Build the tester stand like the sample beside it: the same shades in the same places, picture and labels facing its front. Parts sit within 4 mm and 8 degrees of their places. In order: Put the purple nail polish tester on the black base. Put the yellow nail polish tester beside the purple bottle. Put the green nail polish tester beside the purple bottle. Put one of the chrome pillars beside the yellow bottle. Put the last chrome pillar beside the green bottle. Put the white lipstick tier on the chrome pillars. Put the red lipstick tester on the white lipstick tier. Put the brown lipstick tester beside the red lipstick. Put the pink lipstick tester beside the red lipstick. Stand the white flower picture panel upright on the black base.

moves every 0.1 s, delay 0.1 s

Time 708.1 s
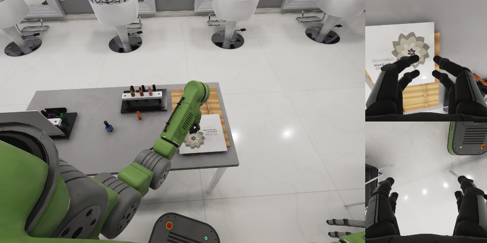C555 R641670255500600500404500527126t518426647i518574647m482574647r482426647e568622237 L504679361483598502402482512028t518522647i518478646m482478647r482522647e476630294 E516556

L516507481503530513500
L515507481505530512500
L514507480507531512500
L514507480508531511500
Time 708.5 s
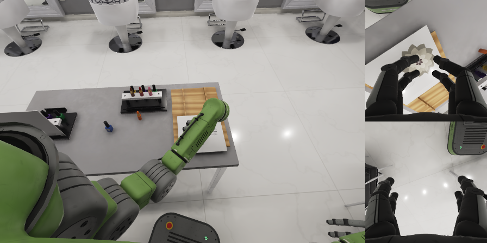C555 R641670255500600500404500527126t518426647i518574647m482574647r482426647e567622237 L511682354469593520423463551028t518522647i518478646m482478647r482522647e478632284 E516556

L515507480509530510500
L515507481510530508500
L514508480511530507500
L513509480512530506500
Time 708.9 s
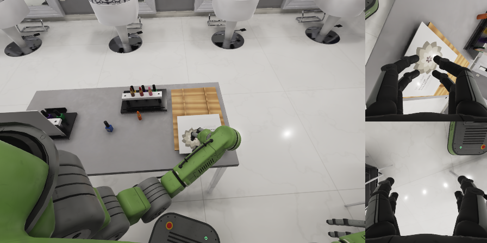C555 R641670255500600500404500527126t518426647i518574647m482574647r482426647e567622237 L518685346472584547457445572028t518522647i518478646m482478647r482522647e472638272 E516556

L512512481512529505500
L510516483512527503500
L508521488509521501500
L505525491506514500500
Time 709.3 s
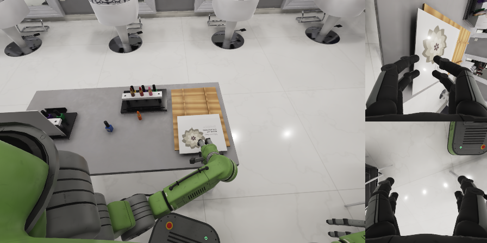C555 R642670255500600500404500527126t518426647i518574647m482574647r482426647e568622237 L524691340490573567489432572028t518522647i518478646m482478647r482522647e462642263 E516556

L502522495503507500500
L500517498
L499510500
hold
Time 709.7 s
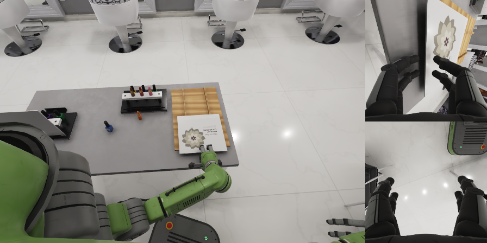C555 R642670255500600500404500527126t518426647i518574647m482574647r482426647e568622237 L525699339493571570494430571028t518522647i518478646m482478647r482522647e460642262 E516556

hold
L498500499
hold
L499500500
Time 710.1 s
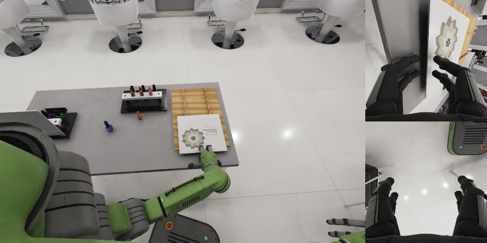C555 R642670255500600500404500527126t518426647i518574647m482574647r482426647e568622237 L525699339494571570494430571028t518522647i518478646m482478647r482522647e460642262 E516556

hold
hold
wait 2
L498499499
hold
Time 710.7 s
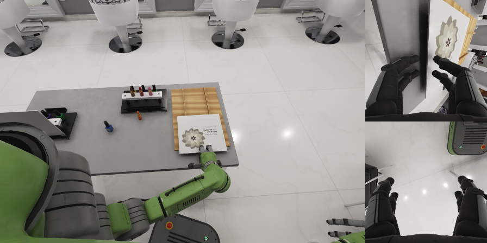C555 R642670255500600500404500527126t518426647i518574647m482574647r482426647e568622237 L524699339494571570494430571028t518522647i518478646m482478647r482522647e460642262 E516556

hold
hold
L497500505501501500500
L497499511
L497499513
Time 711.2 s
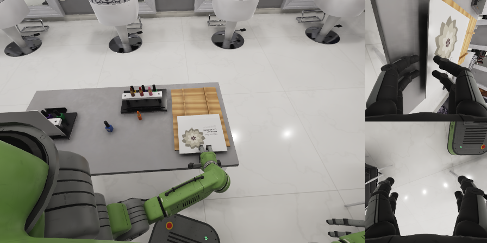C555 R642670255500600500404500527126t518426647i518574647m482574647r482426647e568622237 L524700341494571570495429571028t518522647i518478646m482478647r482522647e460642262 E516556

L498499514
L498500513500501499500
L498499511
L498499506
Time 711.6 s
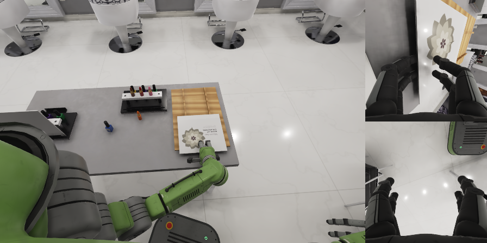C555 R642670255500600500404500527126t518426647i518574647m482574647r482426647e568622237 L523699347495571570495430571028t518522647i518478646m482478647r482522647e461642264 E516556

L499499502
L499500500
hold
hold
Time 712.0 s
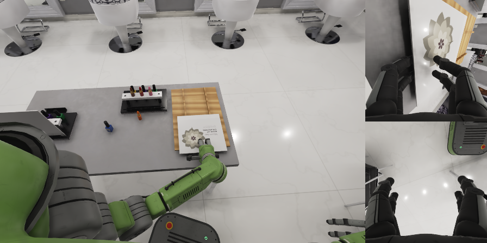C555 R642670255500600500404500527126t518426647i518574647m482574647r482426647e568622237 L523699348495571570495429571028t518522647i518478646m482478647r482522647e462642264 E516556

hold
Lt500494500i500505500m500505500r500495500
hold
Lt500494500m500505500r500495500
Lt500494500i500505500m500505500r500495500
Lt500494500i500505500m500501500r500495500
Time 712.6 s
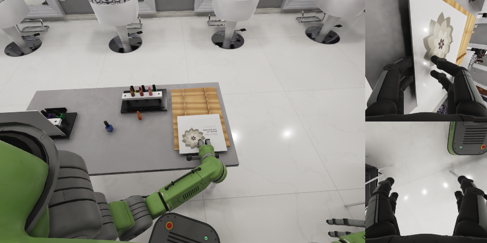C555 R642670255500600500404500527126t518426647i518574647m482574647r482426647e568622237 L523700348495571570495429571018t518516647i518482647m482482647r482517647e461642264 E516556

Lt500494500i500505500r500495500
Lt501494500i500500499m500499500r500495500
Lt501494500i500499500r500495500
Lt500500499r500495500
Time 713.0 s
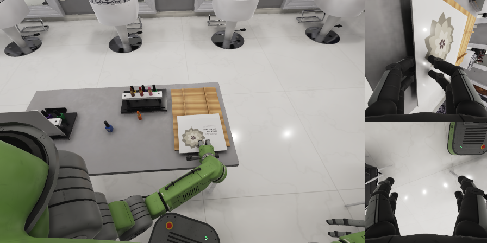C555 R642670255500600500404500527126t518426647i518574647m482574647r482426647e568622237 L523699348495571570495429571009t518509647i518484647m482483647r482511647e462642264 E516556

Lr500495500
Lt500497499i500503499m500502499r500499499
Lt500491497i500510496m500510496r500492496
Lt500487495i500518493m500517493r500485492
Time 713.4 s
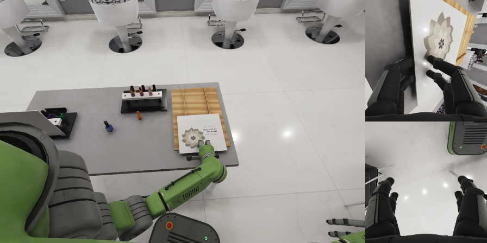C555 R642670255500600500404500527126t518426647i518574647m482574647r482426647e568622237 L523699348495571571495429571009t518508646i518483647m482482647r482508647e461642264 E516556

Lt500486493i500522490m500521491r500481490
L499494500499500500500i500521491r500481490
L498484501497500500500
L498473504493500500500t500489495
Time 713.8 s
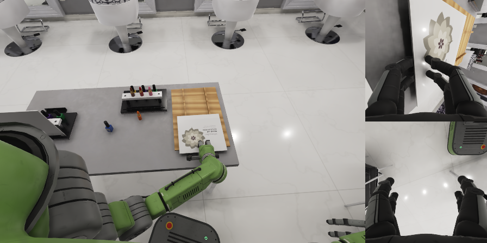C555 R642670255500600500404500527126t518426647i518574647m482574647r482426647e568622237 L524698348495571571495429571003t518504645i518485646m482484646r482507645e461642264 E516556

L498463508490500500500
L499457512489499499500
L498457516488499499500r500484492
L498458521487500499500
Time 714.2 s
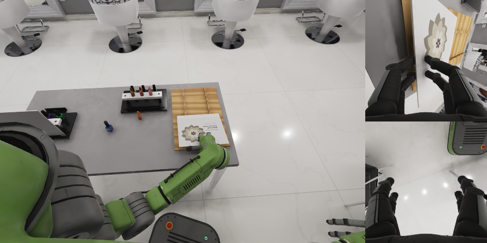C555 R642670255500600500404500527126t518426647i518574647m482574647r482426647e568622237 L523682352496579561494439579001t518503645i518486646m482486646r482504645e466639268 E516556

L498460524487500499500r500486493
L497463527486500499500
L497465531487500500500
L497467533487500500500t500488494i500516493m500515494
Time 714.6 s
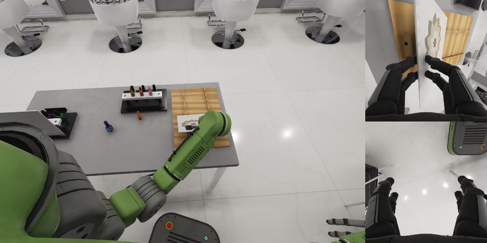C555 R642670255500600500404500527126t518426647i518574647m482574647r482426647e568622237 L522666362497590544493456589000t518504646i518488645m482488645r482504644e475631283 E516556

L496470535487499499500
L496474538487499499500
L496477540488500499500
L496481541488500499500
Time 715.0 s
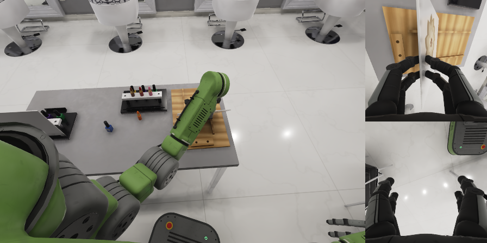C555 R641670255500600500404500527126t518426647i518574647m482574647r482426647e568622237 L521655377498596526493474596000t518503646i518488645m482489645r482504645e482617303 E516556

L496486542489500499500
L496485540490500499500
L496481534492500499500t500488493m500512495
L497477523496500499500
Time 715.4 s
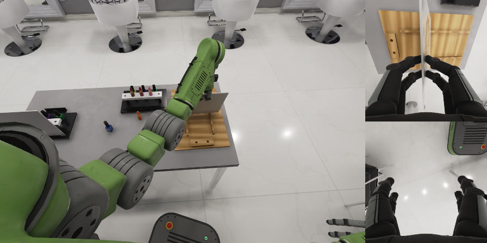C555 R641670255500600500404500527126t518426647i518574647m482574647r482426647e567622236 L520649394499600509492491599000t518503646i518489645m482490644r482505645e486598322 E516556

L498476509499500499500
L499481500
L498489498
hold
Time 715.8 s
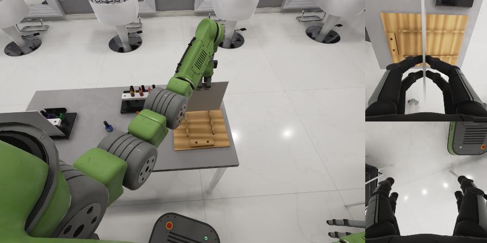C555 R641670254500600500404500527126t518426647i518574647m482574647r482426647e567622236 L520641398500600507492493599000t518503646i518489645m482490644r482505645e486592325 E516556

hold
hold
Lt500487493i500514495m500511496r500485492
L499497499t500485492i500516494m500513495r500483491
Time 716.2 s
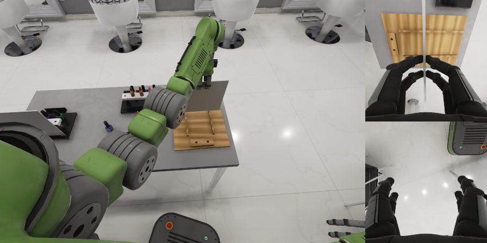C555 R641670255500600500404500527126t518426647i518574647m482574647r482426647e567622236 L519641398500600507492493599000t518503646i518489645m482490644r482505645e486592325 E516556

L499490498t500484490i500518492m500515493r500481489
L498481498
L498474499r500481489
L498471499
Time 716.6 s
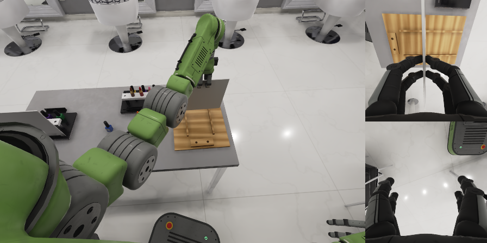C555 R641670255500600500404500527126t518426647i518574647m482574647r482426647e567622236 L519636398500600507492493599000t518503645i518489645m482490644r482504645e487589326 E516556

L499473499m500515494
L499479499
L498487499
hold
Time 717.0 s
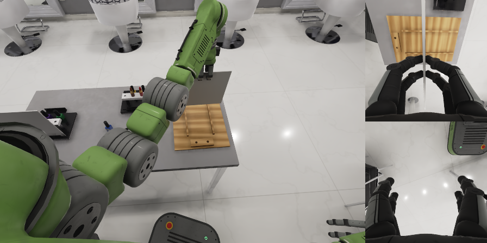C555 R641670255500600500404500527126t518426647i518574647m482574647r482426647e567622236 L520626398500600507492493599000t518503645i518489645m482490644r482504645e487584327 E516556

hold
hold
hold
hold
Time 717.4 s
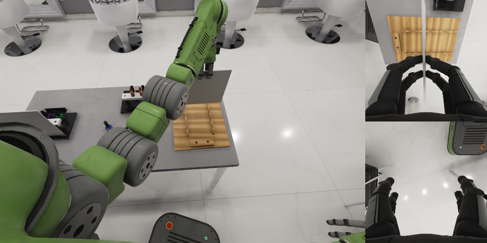C555 R641670255500600500404500527126t518426647i518574647m482574647r482426647e567622236 L519626398500600507492493599000t518503645i518489645m482490644r482504645e487584327 E516556

hold
hold
L498498498 B503500504
Lt500483490 B512499514
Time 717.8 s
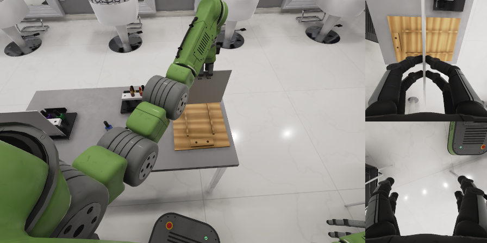C555 R641670255500600500404500527126t518426647i518574647m482574647r482426647e567622237 L519626398500600507492493599000t518503645i518489645m482490644r482504645e487584327 E516556

B525499528
L499502503 B535499540
B540500545
B538500543
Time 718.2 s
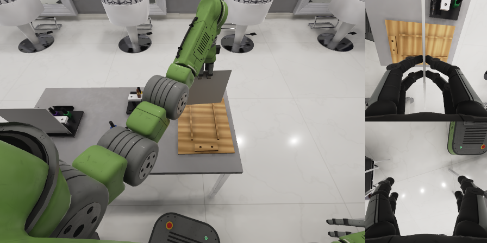C555 R642670256500600501404500527126t518426647i518574647m482574647r482426647e568622242 L519625399500600508492492599000t518503645i518489645m482490644r482504645e486584331 E516556

B531499534
B518499521
hold
hold
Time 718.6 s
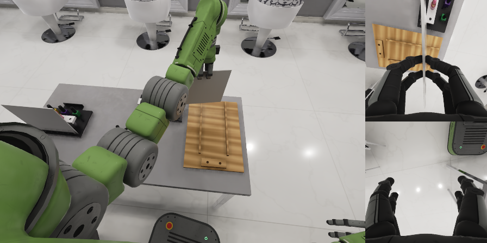C556 R641670252500600499404501526126t518426647i518574647m482574647r482426647e566622231 L519627396500600506492494600000t518503645i518489645m482490644r482504645e486584321 E516556

hold
hold
hold
hold
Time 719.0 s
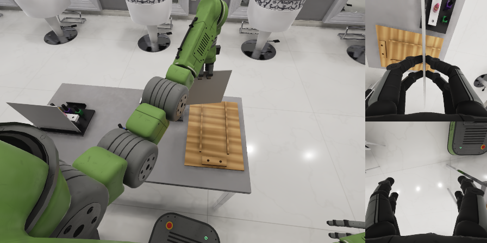C555 R642670256500600501404500527126t518426647i518574647m482574647r482426647e568622239 L520625399500600507492493599000t518503645i518489645m482490644r482504645e488584329 E516556

hold
Lt500482489i500517493m500514494
hold
hold
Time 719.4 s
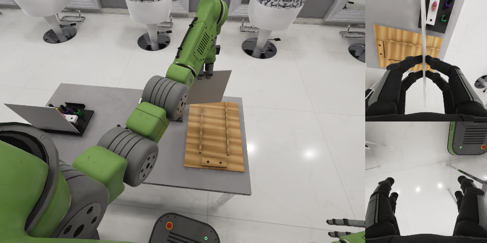C555 R641670254500600500404500527126t518426647i518574647m482574647r482426647e567622235 L519626398500600507492493599000t518503645i518489645m482489644r482504645e487584325 E516556

L485498497500501500500
L471500499499503500500
L457501499499504500500
L448500498499505500500
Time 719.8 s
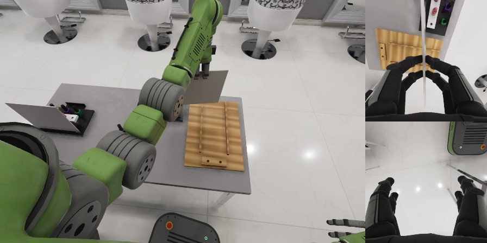C555 R641670255500600500404500527126t518426647i518574647m482574647r482426647e567622237 L512625398500600506495494600000t518503645i518489645m482489644r482504645e481586326 E516556

L443499496498506499500
L442499495498506500500
L442499494498506500500
L443501495499505500500
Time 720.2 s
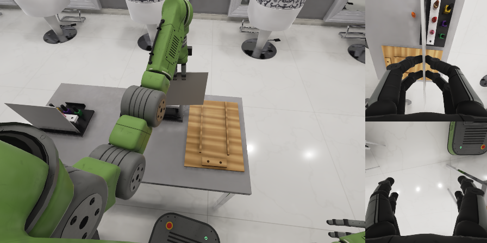C555 R642670254500600500404500527126t518426647i518574647m482574647r482426647e568622236 L488626396501600505503495600000t518503645i518489645m482489644r482504645e469588322 E516556

L446508497499505500500
L451517497498505501500
L466526498499504501500
L482532498
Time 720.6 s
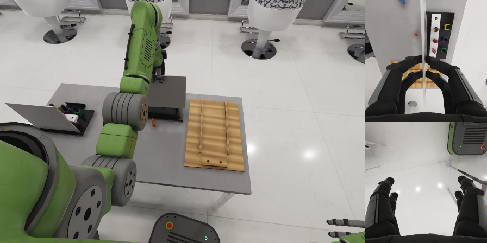C555 R642670255500600500404500527126t518426647i518574647m482574647r482426647e568622236 L467631395501600503511497599000t518503645i518489645m482489644r482504645e459593320 E516556

L494529498
R500500499 L498520498500500500500
L500510499
hold
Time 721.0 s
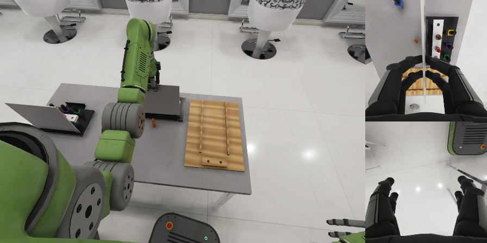C555 R642670255500600500404500527126t518426647i518574647m482574647r482426647e568622236 L464642395501600502512498599000t518503645i518488645m482489644r482504645e458599318 E516556

hold
hold
hold
hold
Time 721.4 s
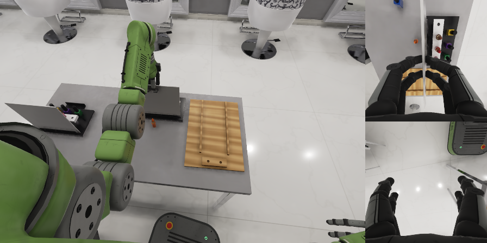C555 R642670255500600500404500527126t518426647i518574647m482574647r482426647e568622236 L464643395501600502512497599000t518503645i518488645m482489644r482504645e458599319 E516556

hold
L500499499t500482488m500513495
hold
hold
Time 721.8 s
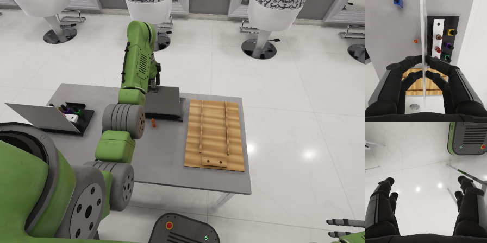C555 R642670255500600500404500527126t518426647i518574647m482574647r482426647e568622236 L464643395501600502512497599000t518503645i518488645m482489645r482504645e458599319 E516556

hold
hold
hold
hold
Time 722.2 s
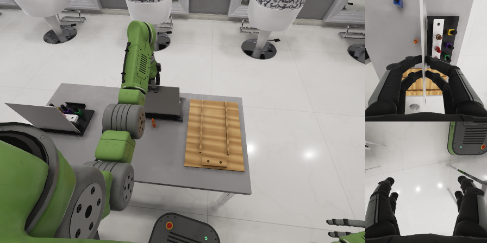C555 R642670255500600500404500527126t518426647i518574647m482574647r482426647e568622236 L464643395501600502512497599000t518502645i518488645m482489645r482504645e458599319 E516556

hold
hold
hold
L500498498
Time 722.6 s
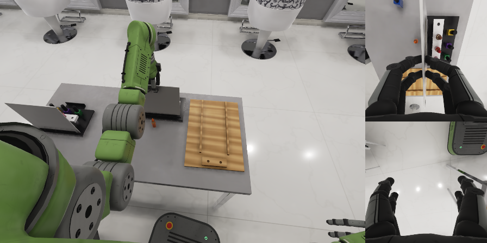C555 R642670255500600500404500527126t518426647i518574647m482574647r482426647e568622236 L464643395501600502512497599000t518502645i518488645m482489645r482504645e458599319 E516556

hold
L499499497
L499499497
L499498496
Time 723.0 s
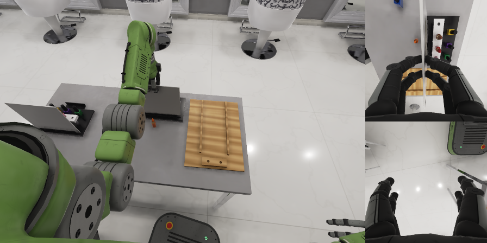C555 R642670255500600500404500527126t518426647i518574647m482574647r482426647e568622236 L464643394501600502512497599000t518502645i518488645m482489645r482504645e458599318 E516556

L500498496500501500500
L500498496
L500499496
L499499496
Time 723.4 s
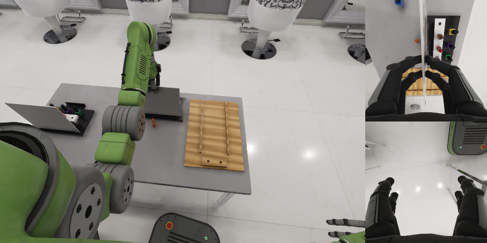C555 R642670255500600500404500527126t518426647i518574647m482574647r482426647e568622236 L464642393501600502513498599000t518502645i518488645m482489645r482504645e458600317 E516556

hold
L499498498
L500498498
hold
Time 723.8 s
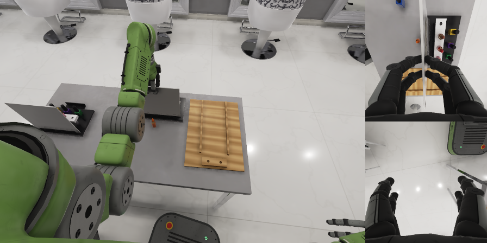C555 R642670255500600500404500527126t518426647i518574647m482574647r482426647e568622236 L464642393501600502513498599000t518502645i518488645m482489645r482504645e458600317 E516556

L499499498
L499499498
hold
hold
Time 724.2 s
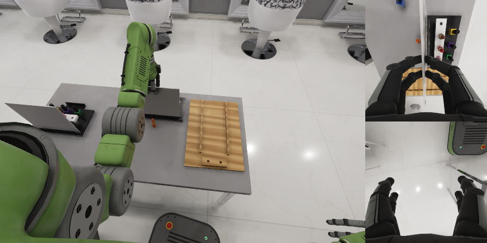C555 R642670255500600500404500527126t518426647i518574647m482574647r482426647e568622236 L464642392501600502513498599000t518502645i518488645m482489645r482504645e458600316 E516556

hold
hold
hold
hold
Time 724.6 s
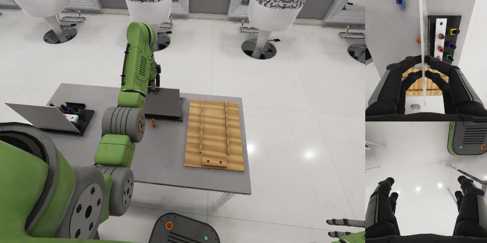C555 R642670255500600500404500527126t518426647i518574647m482574647r482426647e568622236 L464642392501600502513498599000t518502645i518488645m482489645r482504645e458600316 E516556

hold
hold
hold
L500500500
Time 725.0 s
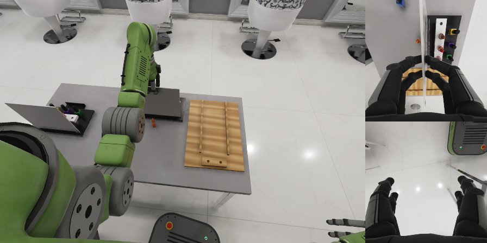C555 R642670255500600500404500527126t518426647i518574647m482574647r482426647e568622236 L464642392501600502513498599000t518502645i518488645m482489645r482504645e458600316 E516556

L500501501
L499501501
L499500501
L499501502
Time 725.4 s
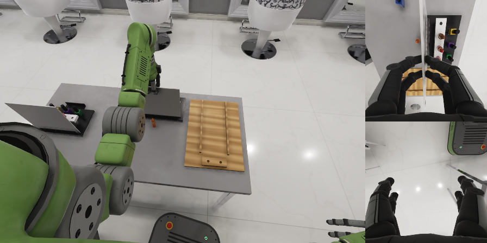C555 R642670255500600500404500527126t518426647i518574647m482574647r482426647e568622236 L464643393501600502513498599000t518502645i518488645m482489645r482504645e458600317 E516556

L500502502
L499502501
L499501501
L499500501
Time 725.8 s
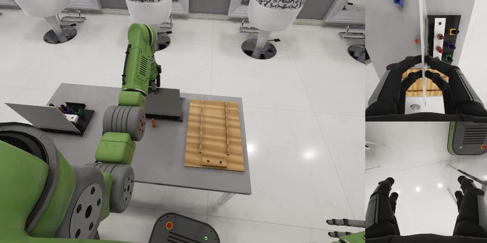C555 R642670255500600500404500527126t518426647i518574647m482574647r482426647e568622236 L464644394501600502513498599000t518502645i518488645m482489645r482504645e458600318 E516556

L500500501500501499500
hold
L499500499
hold
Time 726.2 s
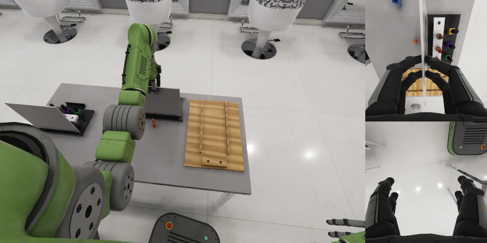C555 R642670255500600500404500527126t518426647i518574647m482574647r482426647e568622236 L464645395502600502514498599000t518502645i518488645m482489645r482504645e458600318 E516556

hold
hold
hold
hold
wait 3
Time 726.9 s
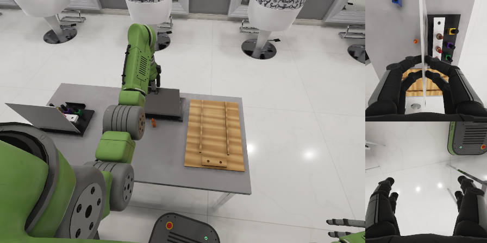C555 R642670255500600500404500527126t518426647i518574647m482574647r482426647e568622236 L464645395502600502514498599000t518502645i518488645m482489645r482504645e458600318 E516556

hold
L500502499
L500504499
L499505499
L499503499
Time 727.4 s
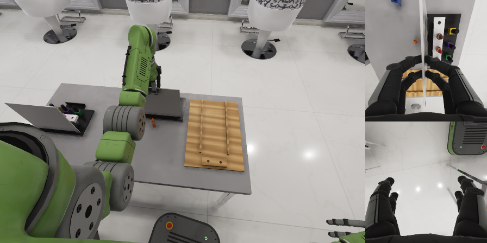C555 R642670255500600500404500527126t518426647i518574647m482574647r482426647e568622236 L464647395502600502514498599000t518502645i518488645m482489645r482504645e458601318 E516556

L499501499
hold
hold
L500502502499500501500
L500504506497500501500
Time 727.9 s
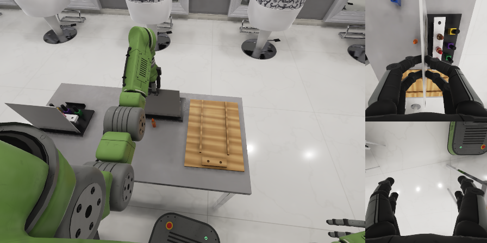C555 R642670255500600500404500527126t518426647i518574647m482574647r482426647e568622236 L464647395502600502513498599000t518502645i518488645m482489645r482504645e458601319 E516556

L501505508496500501500
L500505507496499501500
L500507504
L499507501499500500500
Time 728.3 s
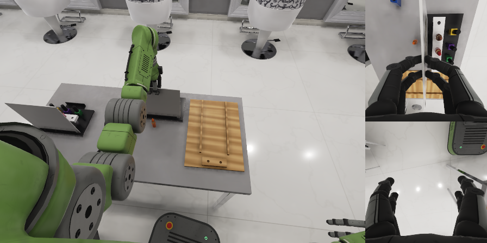C555 R642670255500600500404500527126t518426647i518574647m482574647r482426647e568622236 L465650398500600496513504599000t518502645i518488645m482489645r482504645e459598324 E516556

L499504498
L499500498
L500500498
hold
